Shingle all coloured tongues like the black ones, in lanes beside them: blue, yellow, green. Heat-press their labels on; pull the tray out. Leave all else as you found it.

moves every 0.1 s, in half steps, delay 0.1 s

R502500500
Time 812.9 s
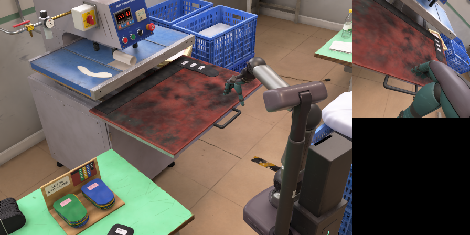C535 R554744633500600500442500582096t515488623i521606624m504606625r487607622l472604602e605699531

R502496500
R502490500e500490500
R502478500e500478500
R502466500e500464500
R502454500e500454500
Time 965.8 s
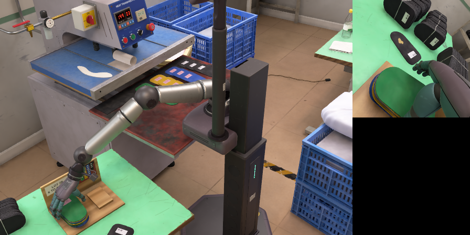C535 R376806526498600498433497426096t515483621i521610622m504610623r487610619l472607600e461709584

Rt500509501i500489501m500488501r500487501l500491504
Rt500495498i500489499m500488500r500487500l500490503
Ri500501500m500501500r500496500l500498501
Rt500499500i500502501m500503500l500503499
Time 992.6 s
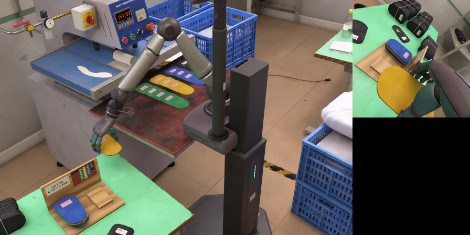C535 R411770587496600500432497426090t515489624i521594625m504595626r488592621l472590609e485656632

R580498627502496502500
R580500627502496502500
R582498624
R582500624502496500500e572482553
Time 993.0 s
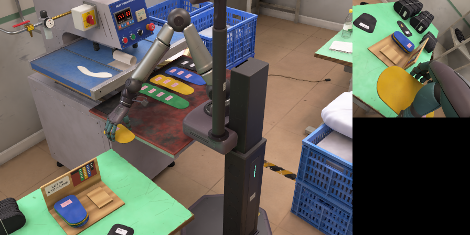C535 R424770607495600500434497425090t515489624i521594625m504595626r488592621l472590609e495653647

R584500624502496500500e571482539
R585500622502494500500
R585498622
R587498621500496500500
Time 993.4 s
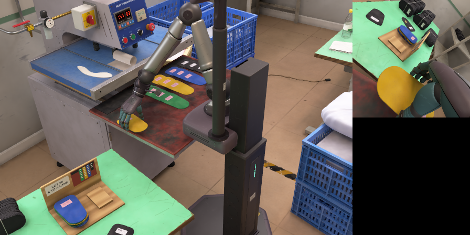C535 R437770627495600501436497423090t515489624i521594625m504595626r488592621l472590609e507650655

R587498621502496500500
R591500619502496500500
R591500619502496500500
R591500619502496500500e543496510
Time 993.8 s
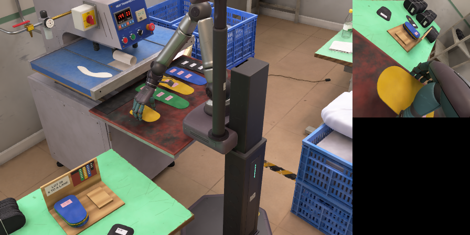C535 R451770646494600502438498422090t515489624i521594625m504595626r488592621l472590609e518648659

R591500617502496500500e537498511
R592498616502496500500
R592498616502496500500
R594500616502496500500
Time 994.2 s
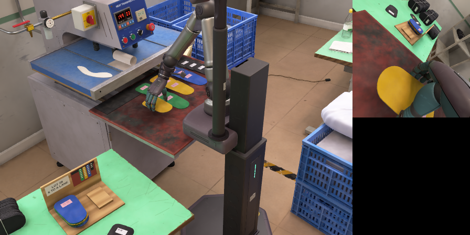C535 R465770665494600502440498420090t515489624i521594625m504595626r488592621l472590609e525648660

R596500613502496500500
R596500613502496500500
R598498613502496500500
R598500611500496500500
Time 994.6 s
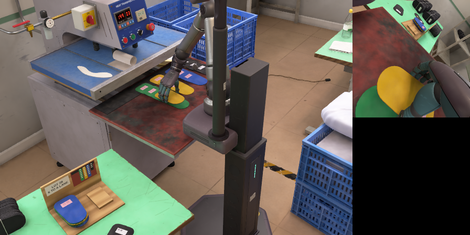C535 R480770684493600503442498419090t515489624i521594625m504595626r488592621l472590609e530649665

R600500611
R597508609
R593518608
R578536593e516544560
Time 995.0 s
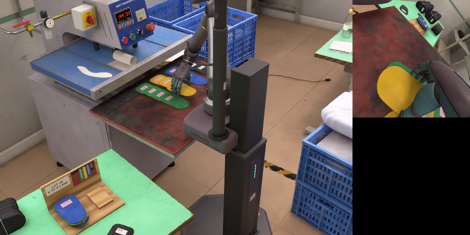C535 R496771702493600502443498418090t515489624i521594625m504595626r488592621l472590609e536653672

R552554567
R526558540
R508548519
R502530508
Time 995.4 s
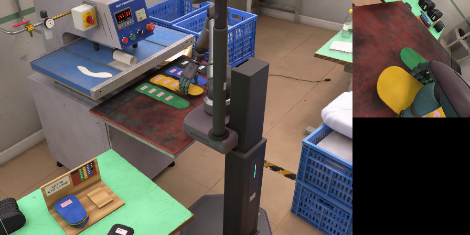C535 R504779713493600502443498418090t515489624i521594625m504595626r488592621l472590609e538660681

R498514500502500500500
hold
R500500498
hold
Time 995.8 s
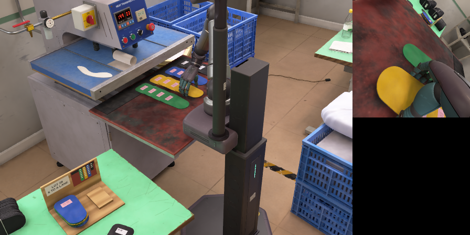C535 R504782714493600503443498418090t515489624i521594625m504595626r488592621l472590609e538663684

hold
hold
hold
R499500496
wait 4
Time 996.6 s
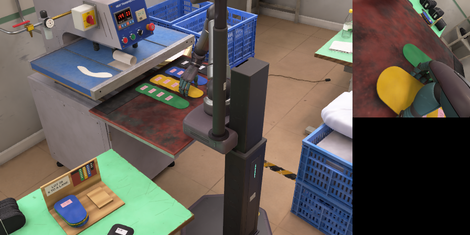C535 R504782713493600503443499418090t515489624i521594625m504595626r488592621l472590609e538663684

hold
Rt500502501i500498501m500499500
R502498498t500501500i500500501m500499500
Rt500498499i500502500m500502500r500502500l500502499
Rt500496498i500504499m500505500r500505500l500504498
R500498498t500489494i500514497m500517497r500513500l500510496
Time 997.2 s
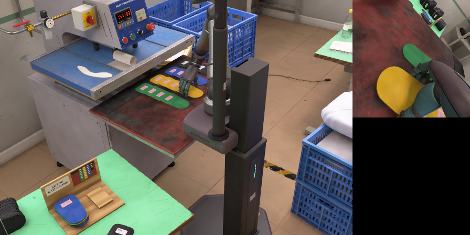C535 R504782713493600503443499418092t515488623i521595625m504596626r488593622l472591609e538663684

Ri500516496r500516497l500515492
R500498498t500496497r500514497
Rt499502501i500504498l500508495
R502492498l500505497
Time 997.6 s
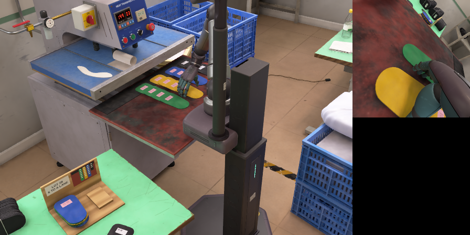C535 R504782713493600503443499418096t516480618i521611622m504612623r487610619l472605601e538663684

R503482495
R500464490
R494442479
R471436459
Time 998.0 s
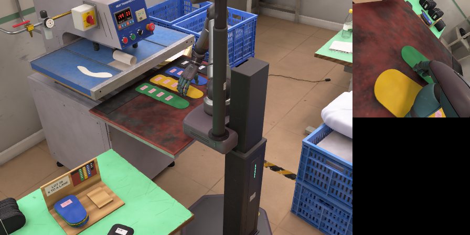C535 R504778713493600503443499418096t515482620i521611621m504612623r487612619l472609599e538661682

R438450433
R411472412500502498500
R396488398500504498500
R395496392
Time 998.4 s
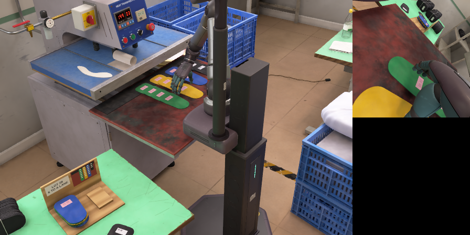C535 R494771703494600503442499418096t515482620i521611621m504612623r487612619l472609599e536655674

R396500388500504500500
R399502383498504500500
R403502381498504500500
R406500378498504500500
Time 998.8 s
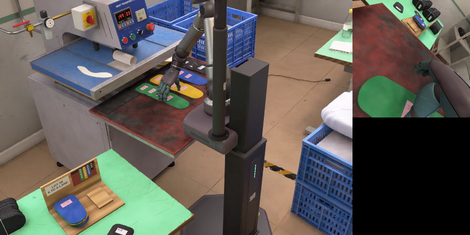C535 R477771685495600503440499420096t515482620i521611621m504612623r487612619l472609599e530651668

R408500378500504500500e461488467
R410500377500504500500e459490469
R412500375500504500500e456494472
R415500372498504500500
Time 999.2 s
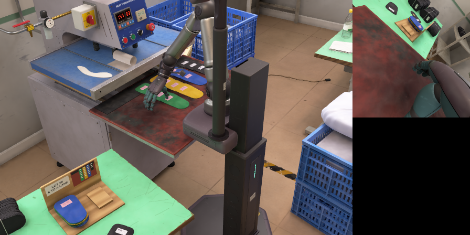C535 R461772666496600503439500421096t515482620i521611621m504612623r487612619l472609599e524649663

R417500372498506500500
R419500371
R419500371498504500500
R421500369498504500500
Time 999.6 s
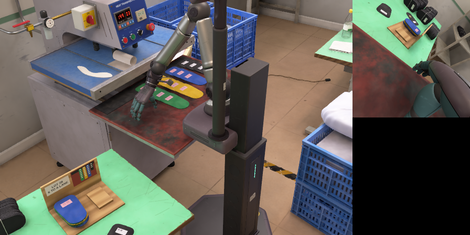C535 R447772645496600502437500423096t515482620i521611621m504612623r487612619l472609599e516649660

R423500369500504500500
R422498367500504500500
R425498368500504500500e427512453
R426498366498504500500e426514445
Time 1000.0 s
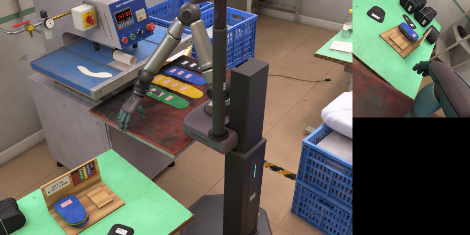C535 R434772624497600502435500424096t515482620i521611621m504612623r487612619l472609599e506651656

R427500368498504500500e428516435
R428500365498504500500e430518426
R428500365498504500500e432518416
R430498365500506502500
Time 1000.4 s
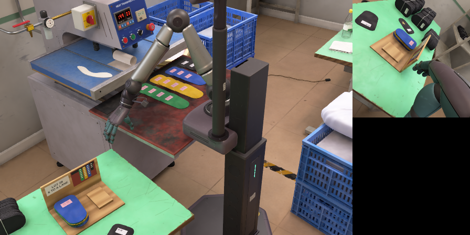C535 R422772603498600502433500426096t515482620i521611621m504612623r487612619l472609599e494653646

R432498365
R432498363500504500500
R432500363498504500500
R432498363498504500500
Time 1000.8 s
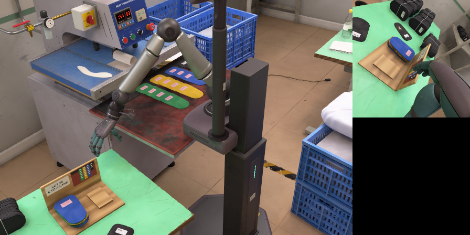C535 R410773582499600502431500427096t515482620i521611621m504612623r487612619l472609599e484656629

R434498362498504500500
R436498362500504500500
R436498362500504500500
R436506364500504500500e479568374
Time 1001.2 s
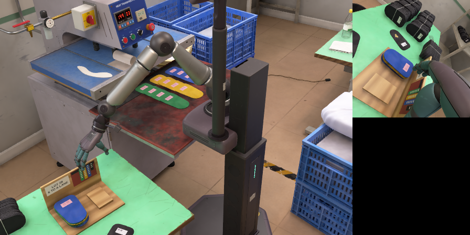C535 R398773560500600501430500429096t515482620i521611621m504612623r487612619l472609599e478663610

R437520368498504502500e477582382
R447546386498504502500
R458576414498504500500
R471588449498504500500
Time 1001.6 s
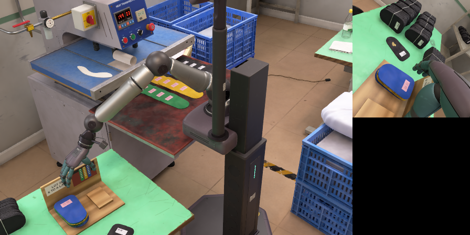C535 R388777539500600501428500431096t515482620i521611621m504612623r487612619l472609599e474675591

R484586479498506500500
R493562495
R500536502
hold
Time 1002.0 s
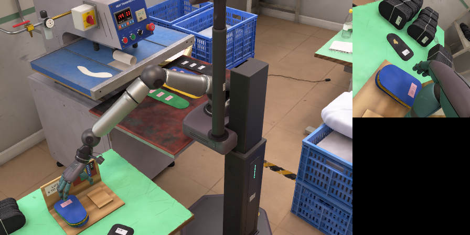C535 R385790535500600500426500432096t515482620i521611621m504612623r487612619l472609599e469686586

R504504501500500500500
hold
hold
R492508489500498502500
R481520477498498502500
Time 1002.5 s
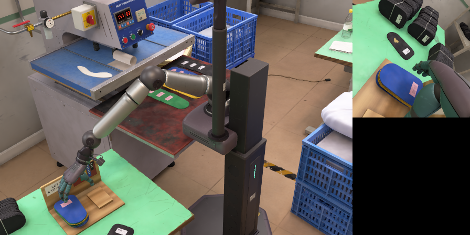C535 R385791535500600500426500433096t515482620i521611621m504612623r487612619l472609599e468687586

R466540460498496502500
R455558450498496502500
R458568453498496502500
R469570465496496503500
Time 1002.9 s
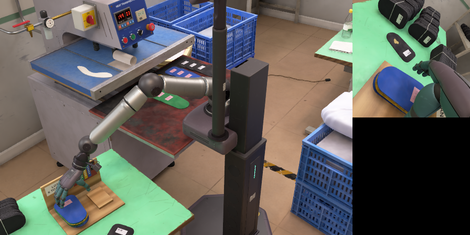C535 R380796530499600500427499431096t515482620i521611621m504612623r487612619l472609599e465696583

R484556481496496503500
R495540493496496503500
hold
hold
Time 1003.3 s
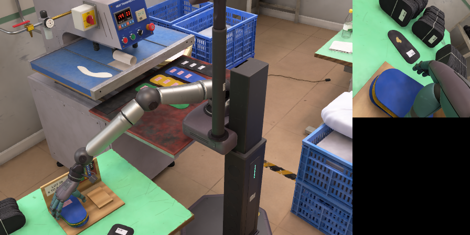C535 R376806525498600498429498430096t515482620i521611621m504612623r487612619l472609599e462709582

R502500500
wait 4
R503498504
hold
hold
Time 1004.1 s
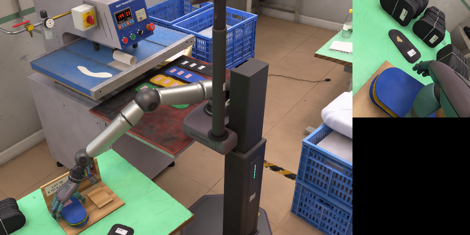C535 R376808525498600498429497429096t515482620i521611621m504612623r487612619l472609599e462710582

hold
hold
Rt500511505i500489505m500488503r500488503l500491506
hold
Rt500511503i500488503m500489502l500489506
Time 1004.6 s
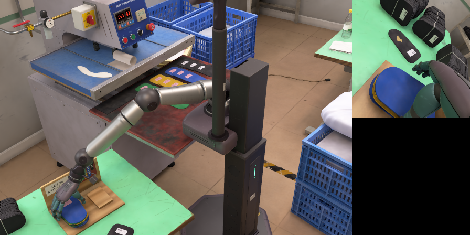C535 R376808525498600498429497429096t515486622i521607624m504606624r487606620l472605602e461710582

Rt500509501i500490500m500487500r500487500l500491504
Ri500490499m500488500r500488500l500492504
Rt500494498i500501500m500501500r500496500l500498501
Rt500499500i500502501m500503500
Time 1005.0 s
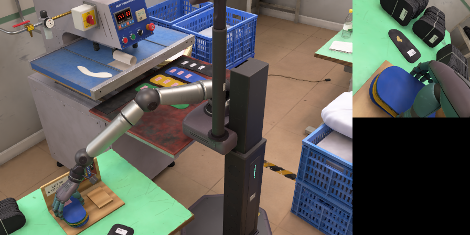C535 R376808525498600498429497429089t515490623i521594625m504594625r487593621l472594607e461710582

Rt500501501r500501500
Rt500503502i500498500m500499500r500499500l500499500
Rt500506502i500494500m500494500l501495502
R504492499t500506502r500499500
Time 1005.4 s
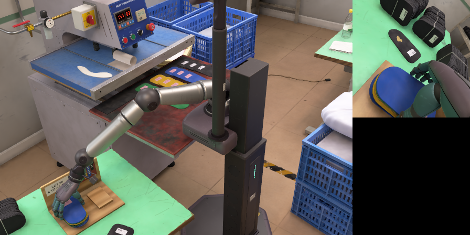C535 R376808525498600498429497429092t515490624i521596626m504597625r487594621l472594607e461710582

R504484499
R506466499
R506442499m500498500r500499500
R507412496
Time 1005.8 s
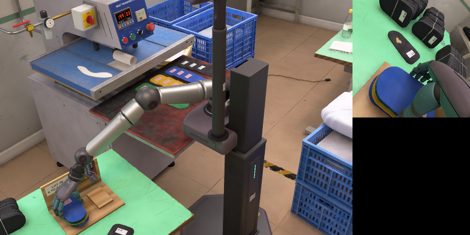C535 R376805525498600498429497429089t515490624i521594625m504595625r487593621l473590609e462709582

R509380494e531428490
R514362497
R517352505
R527368533
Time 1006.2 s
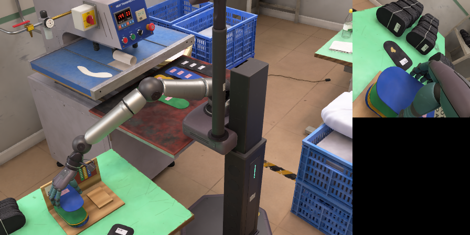C535 R377787524498600498429497429089t515490624i521594625m504595625r487593621l473590609e466697582

R541398571500498500500
R552436606
R561466624502496500500
R567486633502496500500
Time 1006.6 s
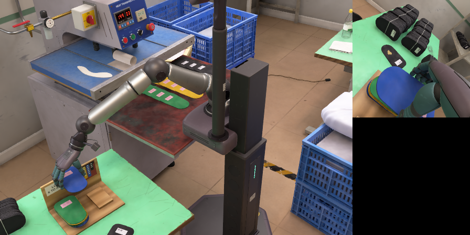C535 R383771535497600497430496429089t515490624i521594625m504595625r487593621l473590609e472680588

R570496635502496502500e522426600
R572498637502496502500
R574498634
R574498634502496500500
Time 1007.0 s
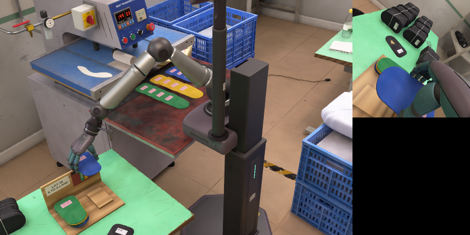C535 R394770557496600498431496427089t515490624i521594625m504595625r487593621l473590609e476666605

R576500634502496500500
R578500633502496500500
R579500631502496500500e545466603
R581498631e552470596
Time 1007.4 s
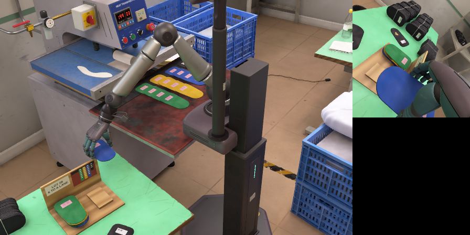C535 R406770579496600499433497426089t515490624i521594625m504595625r487593621l473590609e481659624

R581498629502496500500e557472591
R583498628e562476586
R583498628502496500500e566478577
R585500628500496500500e568480566
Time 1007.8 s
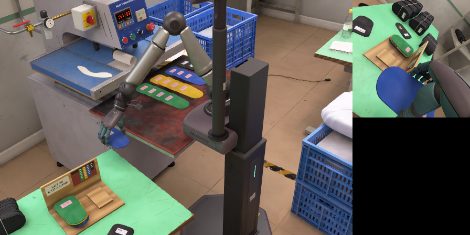C535 R418770599496600500434497425089t515490624i521594625m504595625r487593621l473590609e490654640

R587500628500496500500
R588500625500496500500
R588500625502496500500
R590500625
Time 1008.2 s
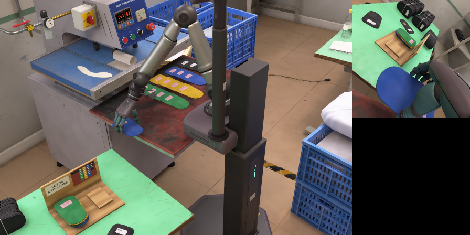C535 R432770620495600500436497423089t515490624i521594625m504595625r487593621l473590609e502651650

R590498625502496500500
R592498622
R592498622502496500500
R594500622e545492511
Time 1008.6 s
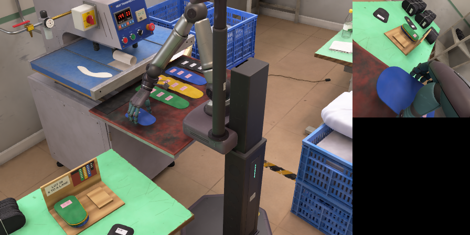C535 R446770640495600501437497422089t515490624i521594625m504595625r487593621l473590609e513648655

R592500622502496500500e541494512
R594500622e536498515
R593500620502496500500e535502520
R595498620e531504524
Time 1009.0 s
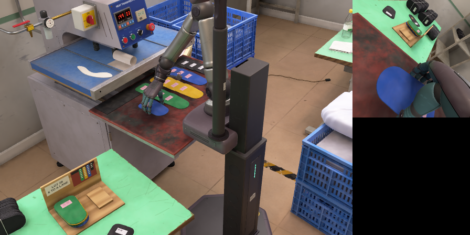C535 R461770659495600501439498421089t515490624i521594625m504595625r487593621l473590609e521647657

R595500620502496500500e530508529
R597498619e529512533
R597500619502496500500e528516537
R599500617e527518542
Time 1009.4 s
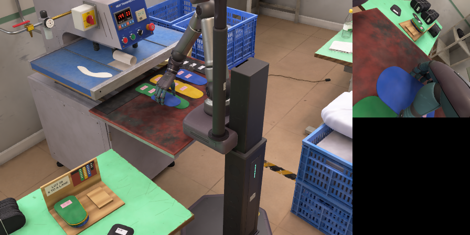C535 R476770679494600502440498420089t515490624i521594625m504595625r487593621l473590609e526648662

R599500617502496500500e525520544
R599500617e526524548
R599500617502496500500e526528550
R598500615e527532552
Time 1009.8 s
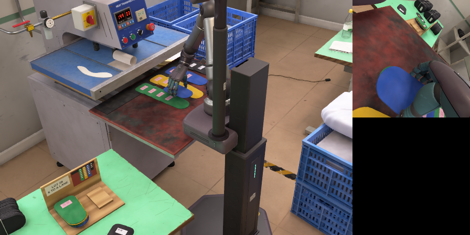C535 R491770698494600502442498419089t515490624i521594625m504595625r487593621l473590609e530652669

R600500615502498500500e529536553
R600498613502498502500e529540555
R602498614
R598506613
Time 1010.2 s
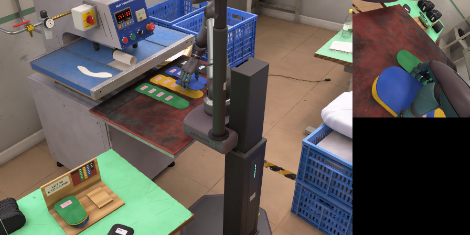C535 R507770716493600503443498418089t515490624i521594625m504595625r487593621l473590609e535657677

R596518611
R578536597
R553556571500500498500
R527560542
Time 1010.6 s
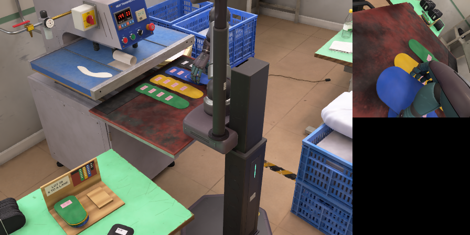C535 R522774734493600503443498418089t515490624i521594625m504595625r487593621l473590609e540666688

R508548519
R501530506
hold
hold
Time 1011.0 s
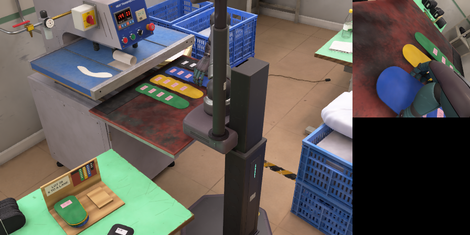C535 R524781738494600502443498418089t515490624i521594625m504595625r487593621l473590609e542674694

hold
hold
R500498498
hold
R497498496
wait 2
